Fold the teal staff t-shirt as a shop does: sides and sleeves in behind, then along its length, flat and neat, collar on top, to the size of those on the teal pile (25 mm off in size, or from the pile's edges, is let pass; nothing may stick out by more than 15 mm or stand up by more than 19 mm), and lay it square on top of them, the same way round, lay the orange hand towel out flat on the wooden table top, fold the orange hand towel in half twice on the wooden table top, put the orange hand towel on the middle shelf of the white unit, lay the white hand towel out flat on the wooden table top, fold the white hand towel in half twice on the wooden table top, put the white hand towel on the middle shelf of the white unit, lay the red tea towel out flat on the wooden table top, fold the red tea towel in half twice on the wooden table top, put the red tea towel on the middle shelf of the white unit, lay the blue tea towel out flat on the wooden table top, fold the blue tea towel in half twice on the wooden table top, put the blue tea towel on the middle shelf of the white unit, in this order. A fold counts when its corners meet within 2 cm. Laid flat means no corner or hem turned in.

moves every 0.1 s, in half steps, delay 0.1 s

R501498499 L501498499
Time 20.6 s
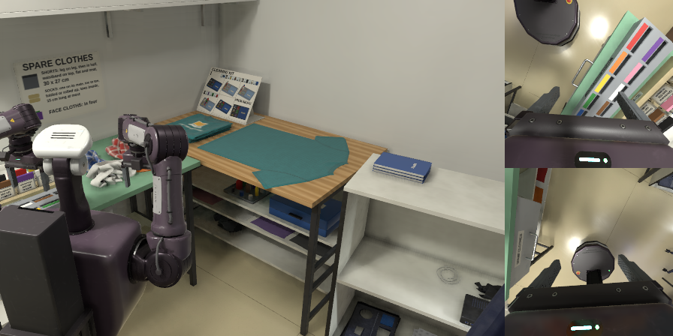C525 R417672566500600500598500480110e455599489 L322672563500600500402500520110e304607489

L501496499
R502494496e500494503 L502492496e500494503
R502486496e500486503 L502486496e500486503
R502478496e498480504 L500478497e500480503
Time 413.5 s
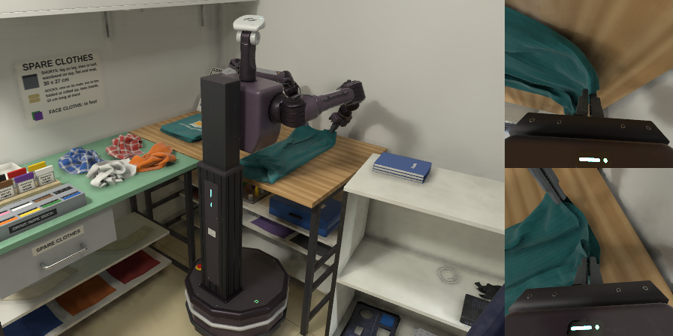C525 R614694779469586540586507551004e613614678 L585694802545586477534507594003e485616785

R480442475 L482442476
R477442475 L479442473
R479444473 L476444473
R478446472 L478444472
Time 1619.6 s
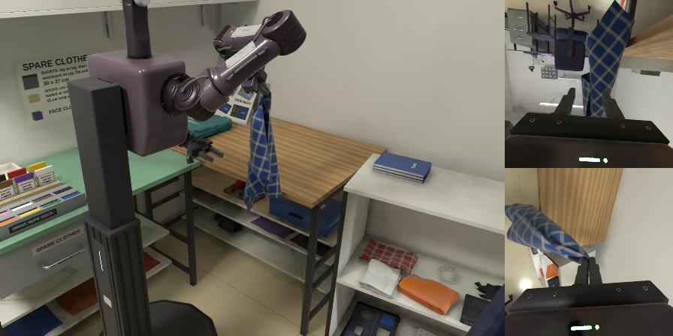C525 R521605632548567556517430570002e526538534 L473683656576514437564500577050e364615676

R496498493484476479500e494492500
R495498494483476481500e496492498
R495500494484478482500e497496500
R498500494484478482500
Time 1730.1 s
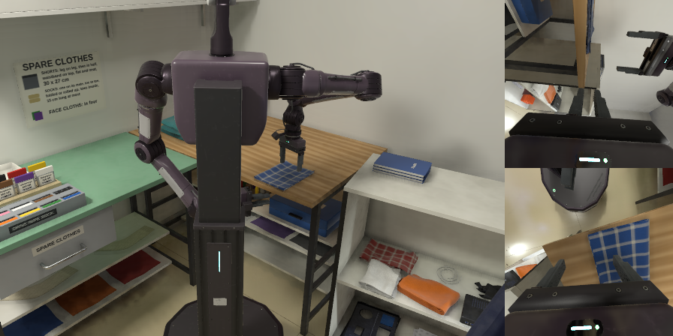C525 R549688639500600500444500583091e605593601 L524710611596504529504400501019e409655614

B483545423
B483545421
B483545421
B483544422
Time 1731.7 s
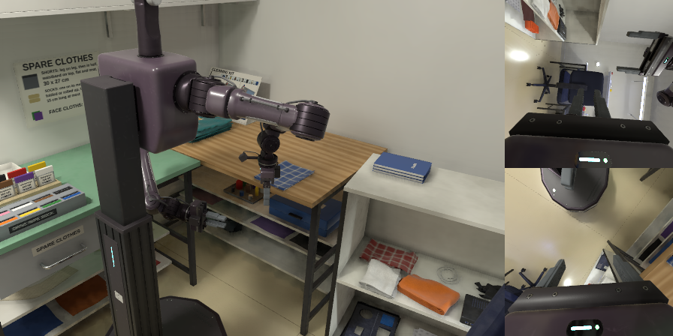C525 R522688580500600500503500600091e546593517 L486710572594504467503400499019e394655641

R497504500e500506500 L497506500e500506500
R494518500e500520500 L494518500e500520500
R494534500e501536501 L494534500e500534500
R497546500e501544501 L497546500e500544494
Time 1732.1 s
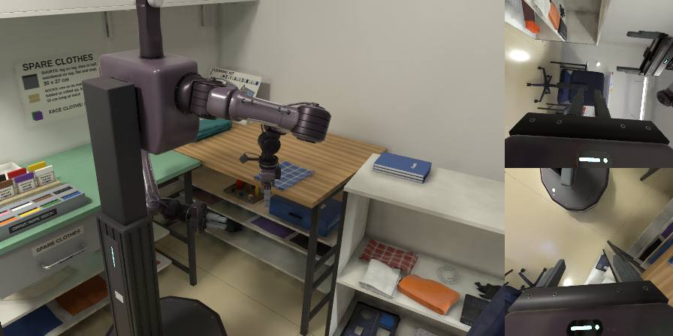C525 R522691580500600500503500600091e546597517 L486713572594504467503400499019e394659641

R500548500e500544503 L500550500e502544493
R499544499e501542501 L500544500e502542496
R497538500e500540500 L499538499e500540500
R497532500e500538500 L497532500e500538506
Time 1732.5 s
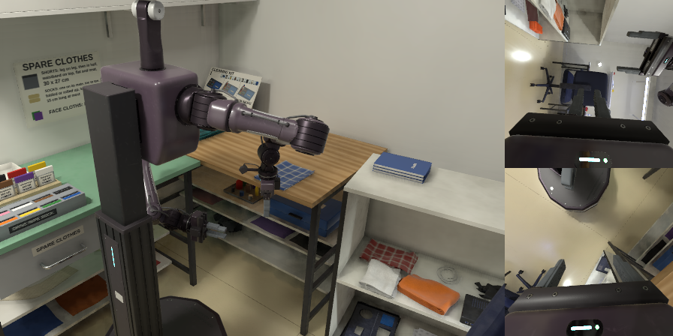C525 R522702580500600500503500600091e546606517 L486724572594504467503400499019e394669640

R497518500e500530497 L497520500e501530513
hold
hold
hold
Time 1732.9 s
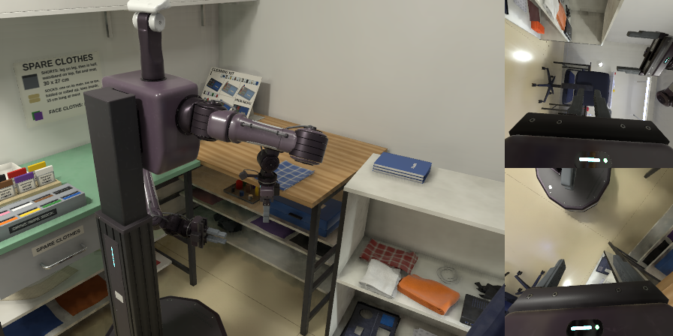C525 R522705580500600500503500600091e546610516 L486727572594504467503400499019e394673642

L497500500
R497500500
R499502501503502497500 L497494511501500501504
R502504506509504495500 L491482529507500505500e481482541
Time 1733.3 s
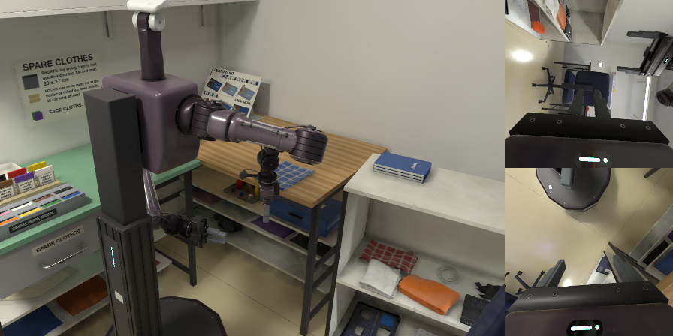C525 R522706580501600500503500600091e545610516 L486727572594504467504400499019e394672643

R504508510515508492494 L486470553515502508509e469468570
R506510516519512488500 L484458573518502511500e456452589
R509512519522514486490 L485450586522502513513e458438594
R507512520524514484500 L488448586522502513500
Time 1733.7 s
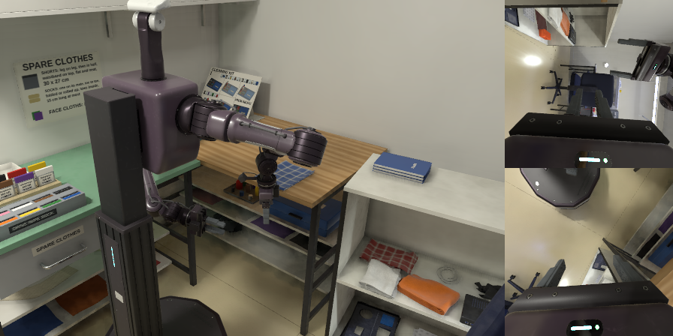C525 R524708583508599511510488599083e543610511 L483720586593515468511401488032e385662661

R506512522525512486495 L491452583522502513505
R506512522525514486500 L494454580523502514500
R504510523525514486496 L498456579522504515505
R503508524525514486500 L501460577520504514500
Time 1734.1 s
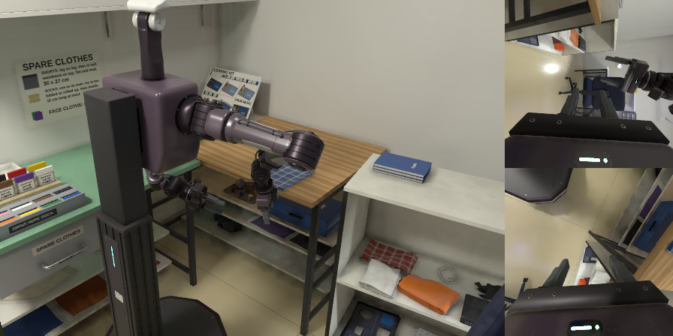C525 R526711589522593529519466592072e541610506 L482708606590532470523408468042e379645676

R501510526524514484496 L506462573522502513505
R501510526524514484500 L509466570523502514500e490434533
R500508527526514485495 L513470569523502514505e498438528
R500506527526514485500 L517474565522502513500
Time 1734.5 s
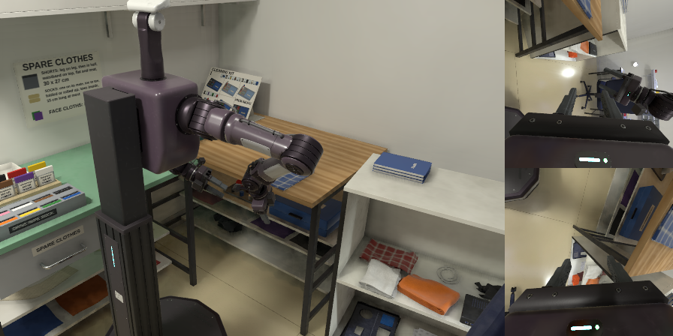C525 R527713594534585540523451584064e541614507 L483702620586545475530416454051e376631683

R501504526524514484496 L522478561520502514505
R501504528524512484500 L525482558522502515500
R500504530526512485497 L529486557523502514505
R498504528526514485500 L534492553523502514500
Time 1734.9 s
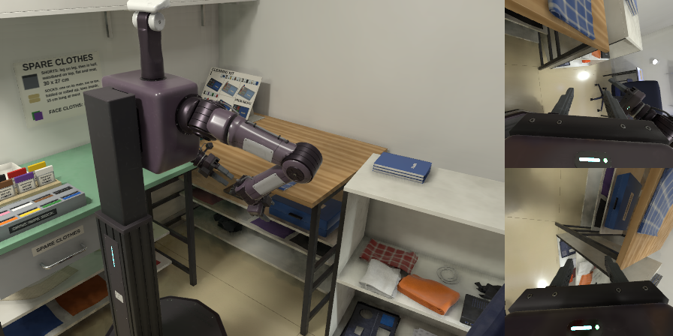C525 R527715601549570552525432569056e542627517 L489697636579559484539431439062e378622687

R495502531525514483500e478588557 L538496549522502515505e552470513
R492500534525514483500e463592546 L541498546522502515500e560470511
R488500535524514484500e449592524 L541498544523502514505
R485500537522512486500e428592491 L540498539522502513500
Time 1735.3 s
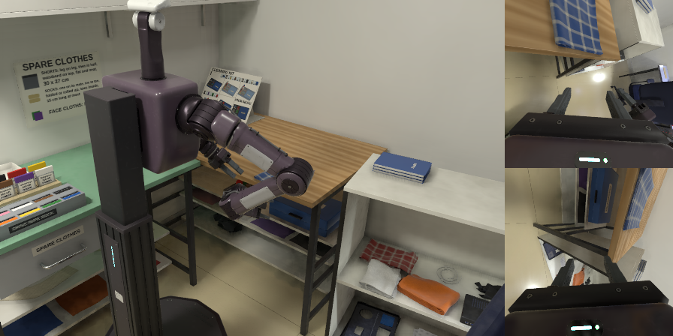C525 R526715608561554557523418553056e535645526 L499697646572569493544447428072e390616689

R485500535522512486500e411588472 L542498538520502514506
R485498537524514484500e399584477 L544498538520502514500
R483498542525514486500e394576495 L550498538522502513505
R480500544525514486500e396566512 L556500539523502514500
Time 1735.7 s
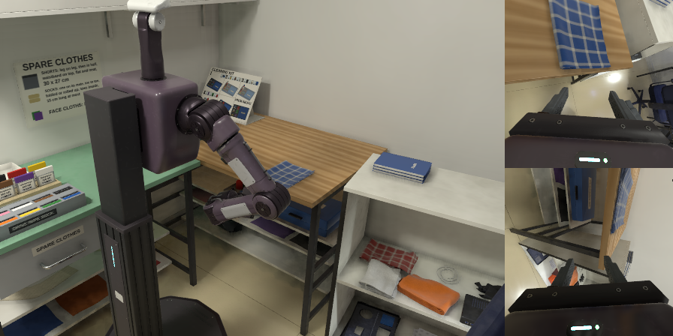C525 R524715615571540558519410538056e514663522 L507697654565576502547461421082e404612688

R477500547524514484500e396558528 L560498538523500514505
R474500549524514484500e397550541 L560498535523500514500
R473500551525514486500e401540551 L563498532523502514506
R470498551525514486500e400532562 L568500528522502515500
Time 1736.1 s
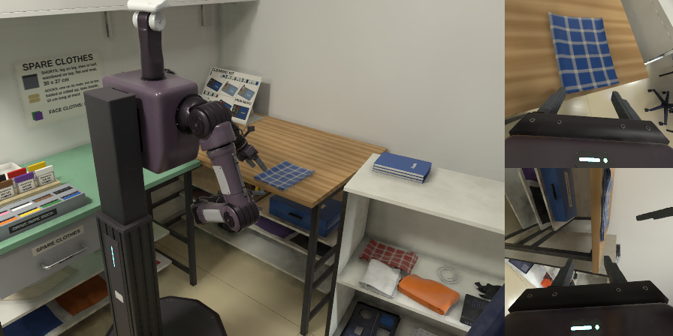C525 R519716626581521555512403519056e491674530 L521697662557581516550481415093e422609683

R472498546522512486500e405520565 L567500524520502514500
R477498537518510490500e424510556 L553498517518502511500
R483498526512506492500e448504544 L535496509512500508500
R491498514 L517496504
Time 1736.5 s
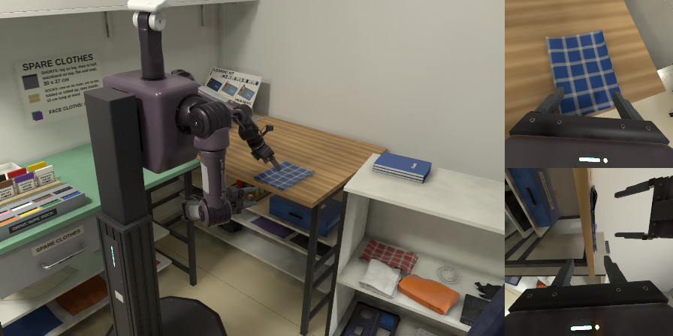C525 R514716635587505550504400503056e474677542 L535697667549583526549498413094e437609673

L503498500503500500503
hold
hold
hold
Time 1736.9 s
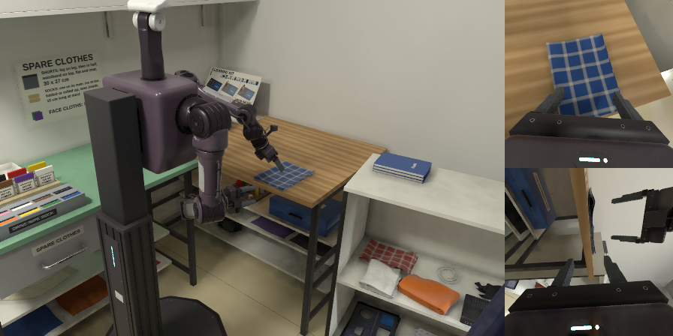C525 R513716636587503549503400502056e474677543 L536697668548583528549500413094e437609673

L499498499
hold
hold
L505510506
L513522515
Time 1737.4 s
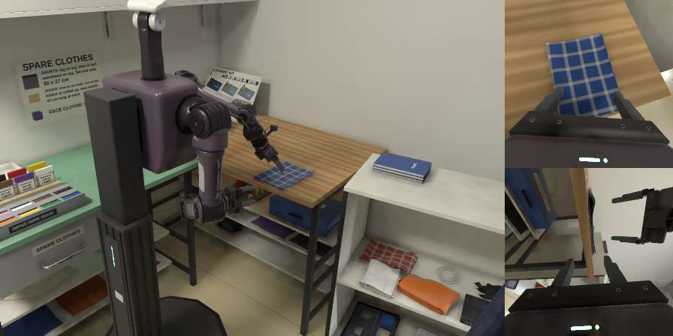C525 R513716636587503550503400502056e474677543 L536697668549583528549500413097e438609672

L520534522
L523538525
L519538521
L513530515
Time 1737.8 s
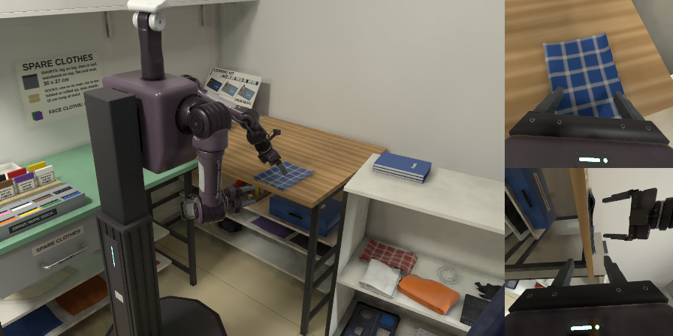C525 R513716636587504549503400502056e474677543 L541705673548583528549500413097e441615668

L507522507
L501520501
L499516499
L497512500
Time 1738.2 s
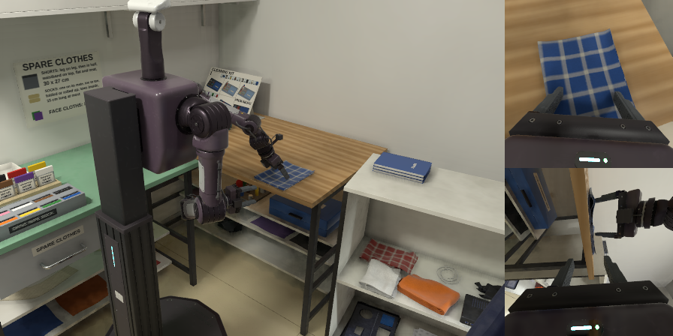C525 R513716636587503550503400502056e474677543 L543711674549583528549500413097e443618666

L497506500
L499502499500500500497
hold
hold
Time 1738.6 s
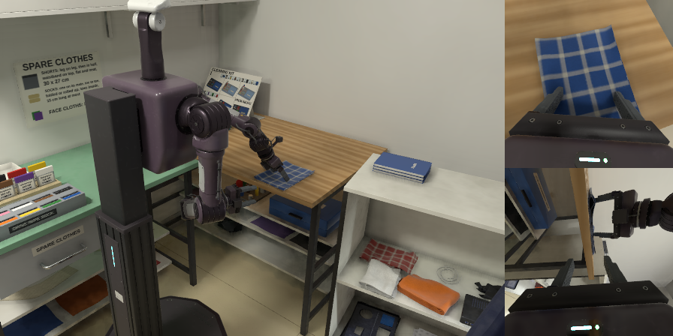C525 R513716636587503550503400502056e474677543 L543712675548583528549500413097e443619665

L499500499499500499509
hold
L497500500500500500500
hold
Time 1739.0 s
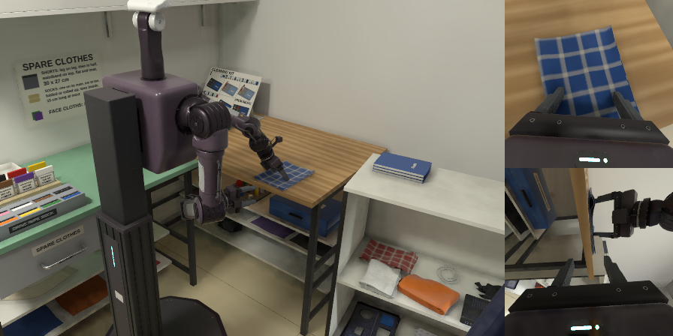C525 R513716636587503550503400502056e474677543 L543712675549583527549500413095e443619666

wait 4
R500498500 L497500497
R501498504e490498504 L496500496
R504500507e486498505 L495500494
R504500510e488500508 L491500492
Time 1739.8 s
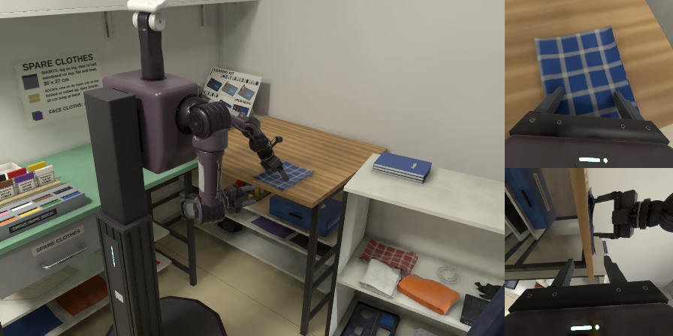C525 R514716637587503549503400502056e472677543 L542712674549583528549500413096e442619666

R505498514e492500512 L488498489
R509498519e492500515 L488498487
R511498522e488500519 L488500484
R511498525e485498519 L487500485
